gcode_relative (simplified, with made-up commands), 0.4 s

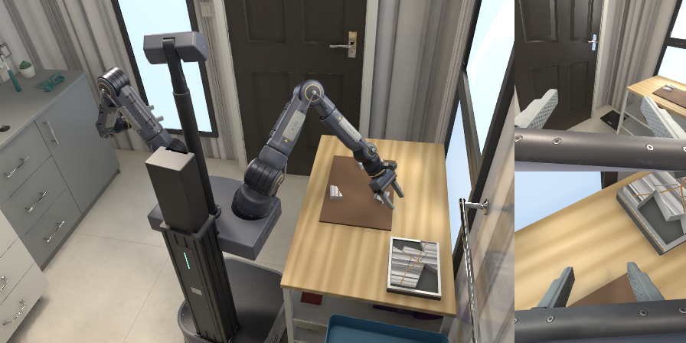R 293 -638 855, -17 -62 -77, -96 27 0, 69. L 275 414 1074, 83 -56 -7, -56 -83 3, 110. Base. Camera -982 -775 2060, 67 38 -64, 42 -90 -10

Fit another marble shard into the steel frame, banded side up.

T1 G91 G1 X42.2 Y44.7 Z-1.0 A0.1 B0.0 C17.0 S68.9
T2 G91 G1 X0.1 Y0.3 Z-0.1
